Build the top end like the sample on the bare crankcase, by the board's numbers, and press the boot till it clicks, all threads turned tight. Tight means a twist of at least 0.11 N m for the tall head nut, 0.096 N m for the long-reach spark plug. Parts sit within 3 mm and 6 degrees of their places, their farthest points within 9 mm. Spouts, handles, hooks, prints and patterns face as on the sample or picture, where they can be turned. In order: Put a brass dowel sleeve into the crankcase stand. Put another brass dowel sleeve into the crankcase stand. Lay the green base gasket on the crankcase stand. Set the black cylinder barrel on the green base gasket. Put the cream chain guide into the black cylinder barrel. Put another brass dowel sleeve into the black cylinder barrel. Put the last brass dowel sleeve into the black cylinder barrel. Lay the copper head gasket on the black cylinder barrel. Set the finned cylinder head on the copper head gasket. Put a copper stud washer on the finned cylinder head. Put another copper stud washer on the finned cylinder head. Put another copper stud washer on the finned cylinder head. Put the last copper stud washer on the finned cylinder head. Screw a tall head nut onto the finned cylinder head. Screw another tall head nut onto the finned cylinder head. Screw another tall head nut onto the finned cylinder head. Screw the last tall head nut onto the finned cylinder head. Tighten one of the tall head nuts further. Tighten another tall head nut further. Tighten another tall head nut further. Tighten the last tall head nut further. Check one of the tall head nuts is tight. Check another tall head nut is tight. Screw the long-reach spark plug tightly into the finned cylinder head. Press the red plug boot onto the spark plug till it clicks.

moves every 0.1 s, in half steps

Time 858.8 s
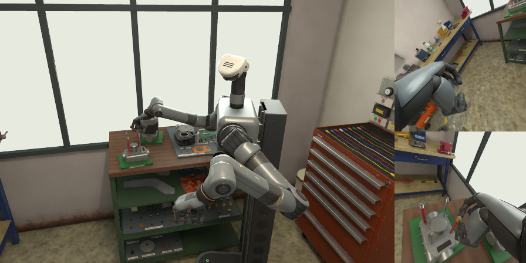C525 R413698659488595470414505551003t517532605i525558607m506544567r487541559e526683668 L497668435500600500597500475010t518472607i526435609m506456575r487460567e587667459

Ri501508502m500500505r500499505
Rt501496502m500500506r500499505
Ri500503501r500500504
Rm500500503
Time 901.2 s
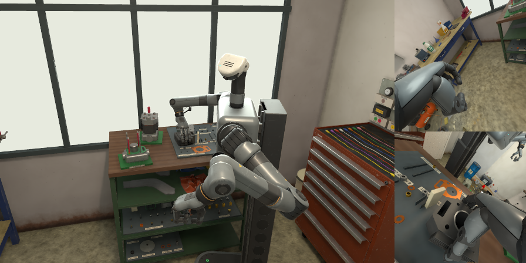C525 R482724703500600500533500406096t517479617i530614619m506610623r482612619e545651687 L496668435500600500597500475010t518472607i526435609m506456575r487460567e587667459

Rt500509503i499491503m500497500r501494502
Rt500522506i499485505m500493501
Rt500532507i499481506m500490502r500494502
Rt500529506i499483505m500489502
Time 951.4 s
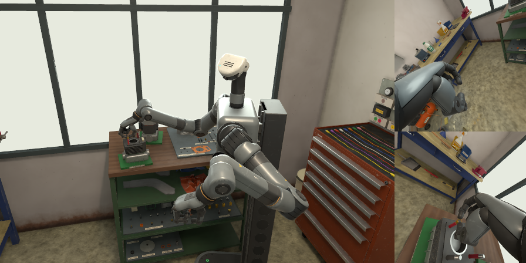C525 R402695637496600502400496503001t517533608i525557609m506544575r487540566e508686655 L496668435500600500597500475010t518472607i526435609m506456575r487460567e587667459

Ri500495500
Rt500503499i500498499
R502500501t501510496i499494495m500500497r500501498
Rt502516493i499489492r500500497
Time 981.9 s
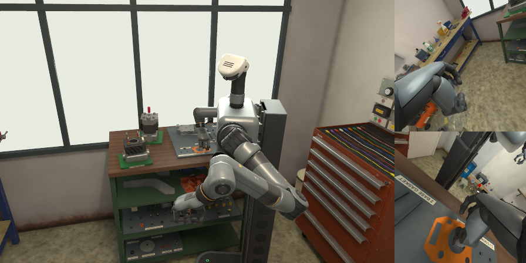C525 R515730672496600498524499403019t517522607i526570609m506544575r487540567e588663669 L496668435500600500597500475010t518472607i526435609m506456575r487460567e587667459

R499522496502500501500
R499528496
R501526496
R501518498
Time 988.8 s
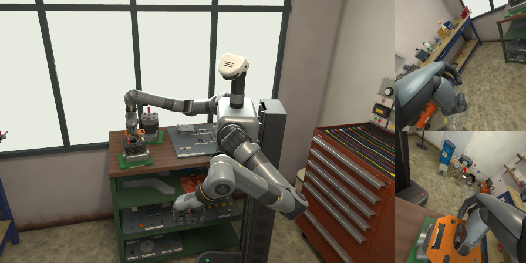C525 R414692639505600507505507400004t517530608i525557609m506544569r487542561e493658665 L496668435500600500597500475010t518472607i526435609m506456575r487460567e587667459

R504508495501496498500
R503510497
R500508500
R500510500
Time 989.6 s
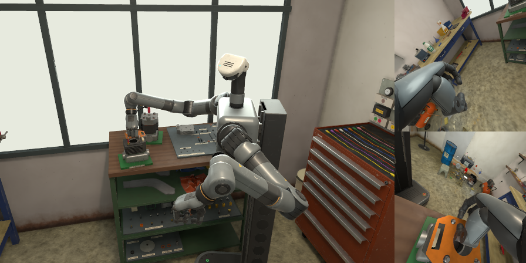C525 R415695639506600508507507400004t517530608i525557609m506544569r487542561e493659665 L496668435500600500597500475010t518472607i526435609m506456575r487460567e587667459

R500506500
R500516500
R500522500
R500524500
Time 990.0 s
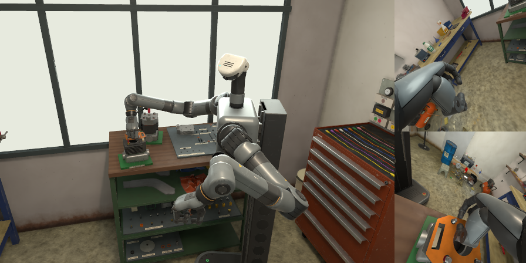C525 R414698639506600508507507400004t517530608i525557609m506544569r487542561e494660664 L496668435500600500597500475010t518472607i526435609m506456575r487460567e587667459

R500522500
R500520500
hold
R500504500
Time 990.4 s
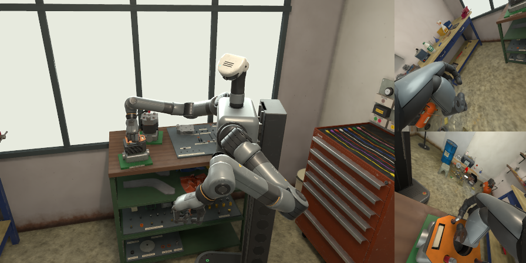C525 R414702639506600508507507400004t517530608i525557609m506544569r487542561e494662664 L496668435500600500597500475010t518472607i526435609m506456575r487460567e587667459

hold
hold
R500500500497498501500t502506497i500497499m500500501
hold
hold
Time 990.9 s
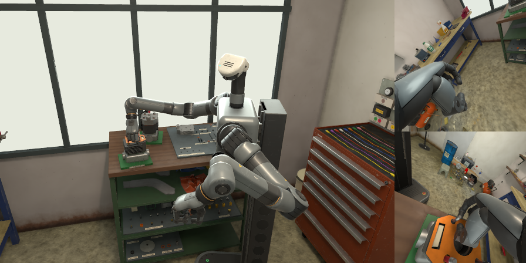C525 R414702639505600507508506400004t517531608i525558609m506544570r487542561e494662664 L496668435500600500597500475010t518472607i526435609m506456575r487460567e587667459

R500502500
R501504498
R501506498
R500506500
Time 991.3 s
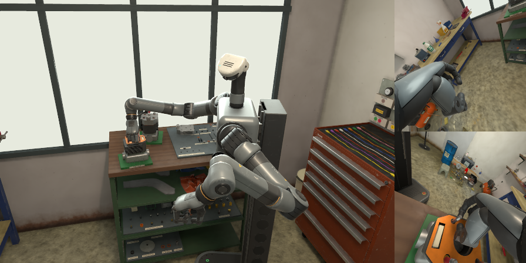C525 R414703638505600507508506400003t517531608i525558610m506544570r487542561e494662664 L496668435500600500597500475010t518472607i526435609m506456575r487460567e587667459

R501508503
R502508501
R500506500
R500504500499500502500
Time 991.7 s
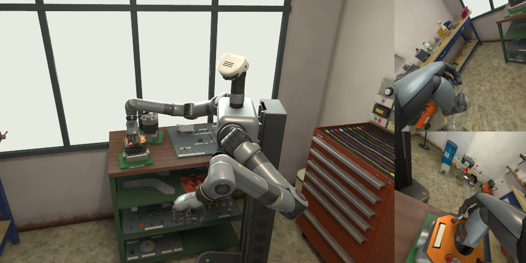C525 R414705639505600507507506400003t517531607i525558610m506544570r487542561e494663664 L496668435500600500597500475010t518472607i526435609m506456575r487460567e587667459

hold
hold
R501494498
R501488498
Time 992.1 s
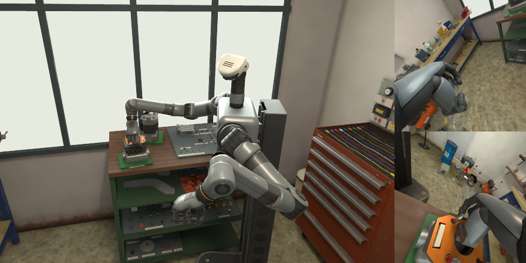C525 R414704639504600506507506400003t517531608i525558610m506544570r487542561e494663664 L496668435500600500597500475010t518472607i526435609m506456575r487460567e587667459

R500484500
R500486500t501505498i500495497
R500492500
R500496500
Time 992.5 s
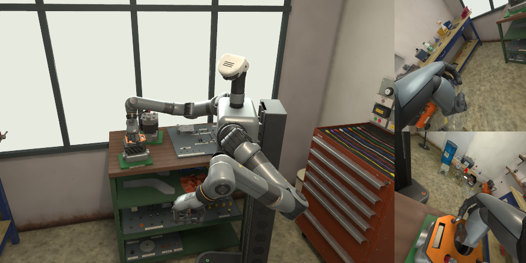C525 R414702639504600506507506400003t517531608i525558610m506544570r487542561e494662664 L496668435500600500597500475010t518472607i526435609m506456575r487460567e587667459

hold
hold
hold
R499502502493500496500
R499502504488500492500
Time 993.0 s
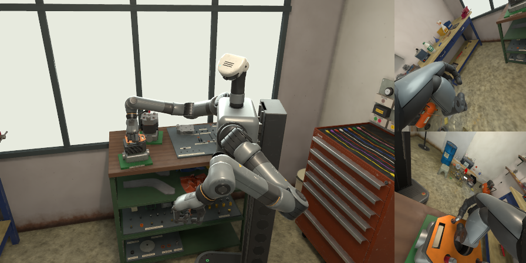C525 R414702639506600504508504400003t517531608i525558610m506544570r487542561e494662664 L496668435500600500597500475010t518472607i526435609m506456575r487460567e587667459

R499502502
R500504500
R500504500498498499500
R500506500
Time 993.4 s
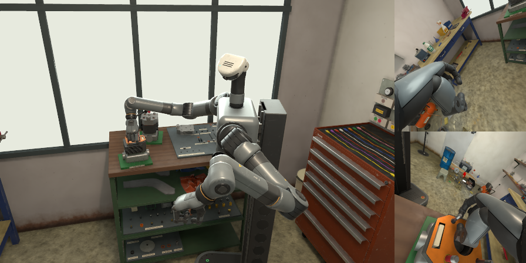C525 R414703639508600500508500400003t517531608i525558610m506544570r487542561e492662662 L496668435500600500597500475010t518472607i526435609m506456575r487460567e587667459

R501506498500500500500
R500508500
R500508500
R500508500
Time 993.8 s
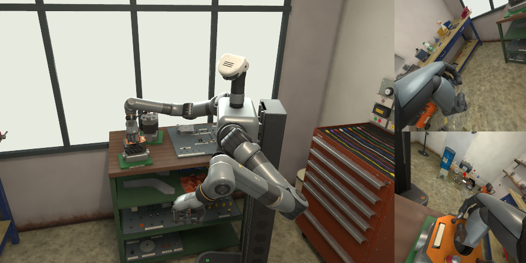C525 R414704639508600500508500400003t517531608i525558610m506544570r487542561e492662662 L496668435500600500597500475010t518472607i526435609m506456575r487460567e587667459

hold
hold
hold
Rt501502499i500497498
Rt500499500i500499500
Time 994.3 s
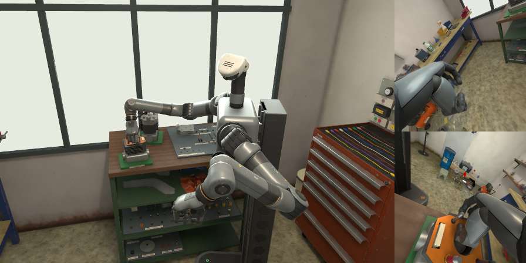C525 R414705639508600500508500400004t517531608i525558609m506544570r487542561e492662662 L496668435500600500597500475010t518472607i526435609m506456575r487460567e587667459

Ri500501500
Rt500498500i500502500
Rt500498500i500503500
Rt500497500i500504500
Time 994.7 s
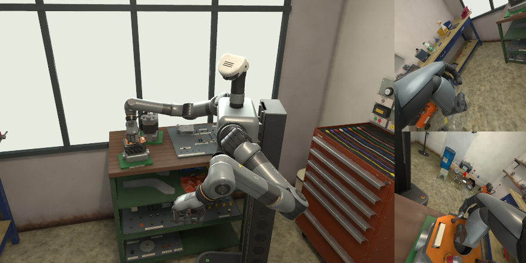C525 R414705639508600500508500400006t517529608i525559609m506544570r487542561e492662662 L496668435500600500597500475010t518472607i526435609m506456575r487460567e587667459

Rt500492501i501510500m500500502r500500502
Rt500489500i501514500m500500504r500500503
Rt500491501i501512500m500500504
Rt500495499m500500503r500500504
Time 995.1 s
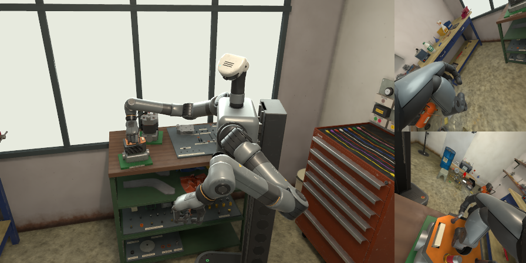C525 R414705639508600500508500400021t517520608i526571609m506544572r487541563e492662662 L496668435500600500597500475010t518472607i526435609m506456575r487460567e587667459

Rr500499504
Rr500499504
Rr500499502
Rr500500499
hold
Rr500500499
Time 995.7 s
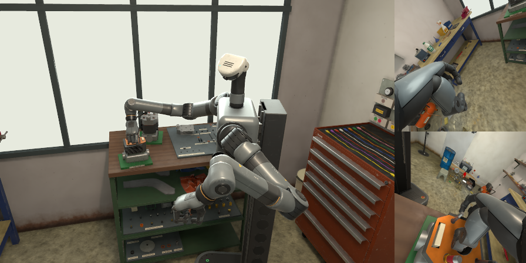C525 R414705639508600500508500400026t517517607i527575609m506544574r487541567e492662662 L496668435500600500597500475010t518472607i526435609m506456575r487460567e587667459

R500498500
R500496500
R500488500
R500478500
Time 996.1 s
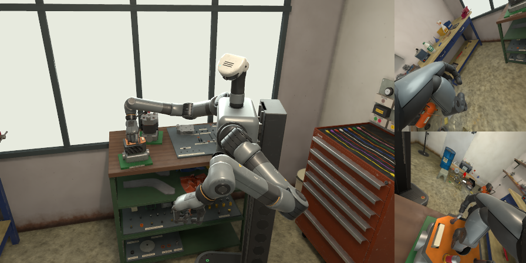C525 R414703639508600500508500400026t517517607i527575609m506544574r487540567e492662662 L496668435500600500597500475010t518472607i526435609m506456575r487460567e587667459

R500474500
R500476500
R500480500
R500488500
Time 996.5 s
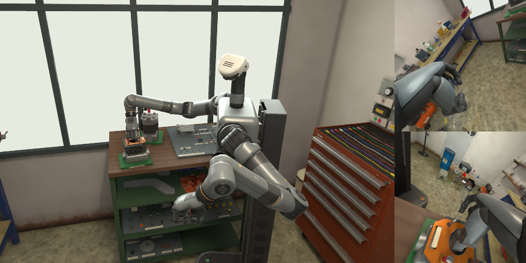C525 R414699639508600500508500400026t517517607i527575609m506544574r487540567e492660663 L496668435500600500597500475010t518472607i526435609m506456575r487460567e587667459

R500494500
hold
hold
hold
R500492500t500505500i499495499
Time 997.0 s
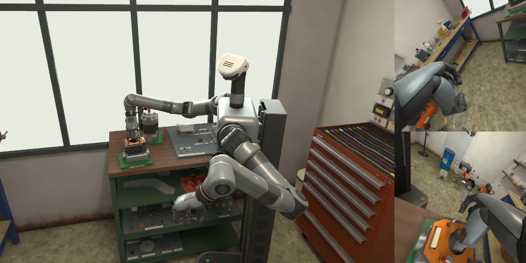C525 R414698639508600500508500400026t517517607i527575609m506544574r487540567e492660663 L496668435500600500597500475010t518472607i526435609m506456575r487460567e587667459

R500480500
R500468500i499495499
R500462500t500502500i499496500
R500464500t500502500
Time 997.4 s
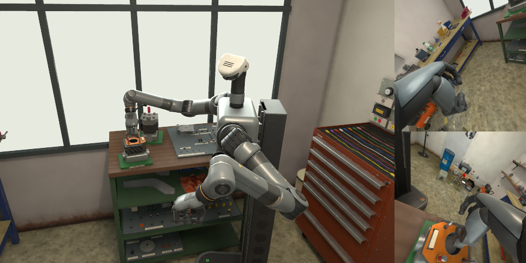C525 R414691639508600501508500400017t517522607i526569609m506544574r487540567e491658663 L496668435500600500597500475010t518472607i526435609m506456575r487460567e587667459

R500472500t500502500
R500482500
R500490500i500497499r500500499
Ri500499500r500500499
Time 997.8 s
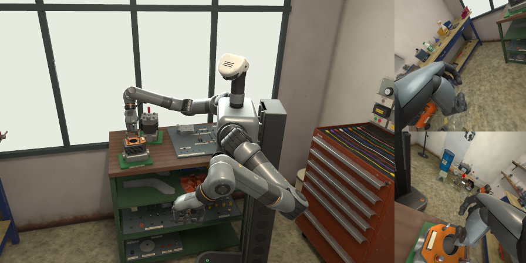C525 R414687639508600500508500400014t517524607i526566608m506544574r487540566e491657664 L496668435500600500597500475010t518472607i526435609m506456575r487460567e587667459

Rt500501500i500498500
Ri500501501r500500501
Rr500500501
hold
Rt500496505i501509504m500501505r500500501
Rt499479514i502527508m500511522r500501513
Rt499458511i504546503m500546539r499526541
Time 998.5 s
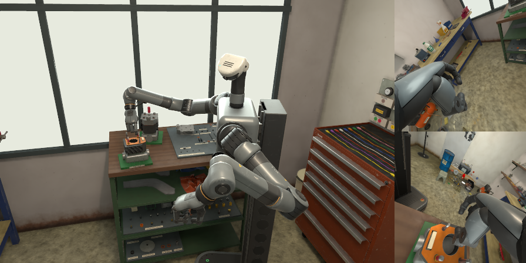C525 R414687639508600500508500400025t517519614i527577614m506545582r487540570e491657664 L496668435500600500597500475010t518472607i526435609m506456575r487460567e587667459

Rt500447496i505550494m500577529r495562545
Rt501461488i504536489m500575508r493587520
Rt501477486
Ri501506496m500517493
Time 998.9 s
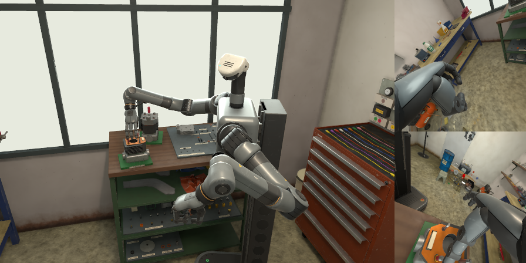C525 R414687639508600500508500400096t517467610i532628607m506626610r481621610e491657664 L496668435500600500597500475010t518472607i526435609m506456575r487460567e587667459

Rr499510494
hold
R501498503t500502501i500498502m500498502r500498502
R507488511500504500500t500506506i499492507m500492507r501493506e511484518
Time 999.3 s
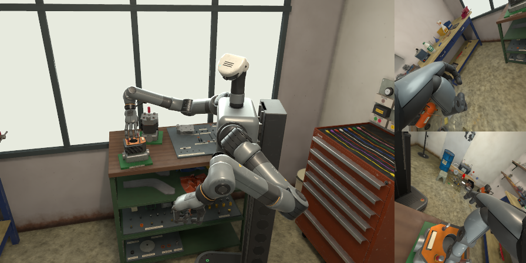C525 R414687639508600500508500400096t517464607i532629607m506630608r480630604e491657664 L496668435500600500597500475010t518472607i526435609m506456575r487460567e587667459

R513480524500510500500t500507507i499495505m500498502r501495505e524476534
R529478550499528502500t500505502i500497502m500498501r501495504e556486553
R543482572499546502500t500501500i500499501m500498502r500499501e584496565
R550486583499558502500t500503502i500496503m500496504r500496503
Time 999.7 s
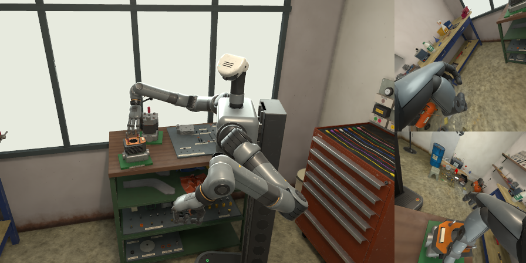C525 R420683648507600499488500401096t517470612i531624611m506626612r480623610e502653674 L496668435500600500597500475010t518472607i526435609m506456575r487460567e587667459

R549492578499562502500m500496504e604502555
R546496575501564503500i500499501m500499500r500498502e605498545
R545498577502566501500t499507504i500497501m500498500e608490537
R545498577502564501500t499500500i500501500m500499500e606478530
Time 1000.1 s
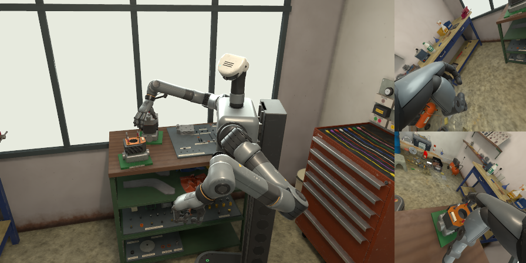C525 R429682664505600497448500414096t517473615i531621614m506623614r481621612e525652685 L496668435500600500597500475010t518472607i526435609m506456575r487460567e586667459

R548500576502564501500t500501500i500498501m500498501e600476522
R548502576502564501500t500504502i500496502m500497502
R548504576502564501500t500510505i500493504m500496502
R549506574502564501500i500494503
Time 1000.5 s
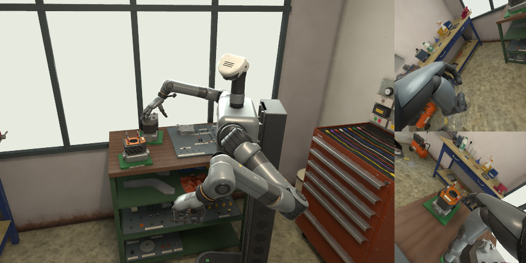C525 R440682682502600495411500454096t517479618i530616616m506619616r481621612e546648688 L496668435500600500597500475010t518472607i526435609m506456575r487460567e587667459

R548506576502564501500t500493497i500504499m500502500
R548506576502564501500t500490495i501506497
R548506576503564499500
R549506574503564499500
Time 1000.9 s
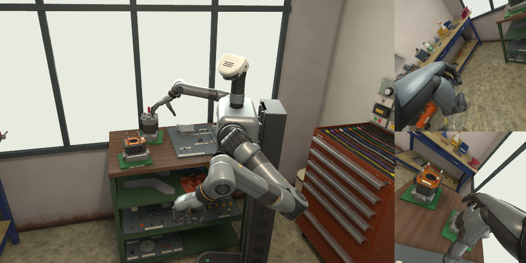C525 R450683698499600496400499500096t516474616i531620615m506621616r481621612e561650685 L496668435500600500597500475010t518472607i526435609m506456575r487460567e587667459

R549508574503566499500
R549510574503566499500
R549512574503564497500
R549516574503566497500e520504492
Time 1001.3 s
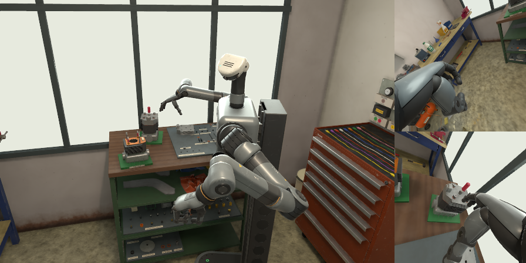C525 R459684713498600497409500542096t516473615i531620615m506621616r481621612e569653683 L496668435500600500597500475010t518472607i526435609m506456575r487460567e587667459

R547518573503566499500e512500496
R547522571501564498500
R547524571501564496500
R546528569503566497500
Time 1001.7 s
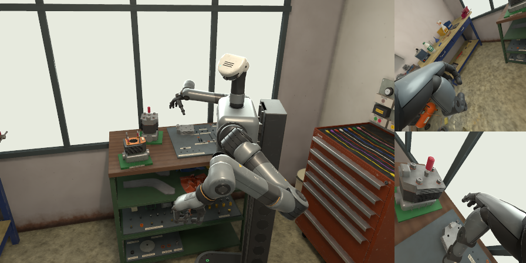C525 R471689730499600499445500583096t516473615i531620615m506621616r481621612e571654682 L496668435500600500597500475010t518472607i526435609m506456575r487460567e587667459

R543536566503566499500
R540554562501560498500
R536572555501550498500e478514503
R522584533501532498500e483516500
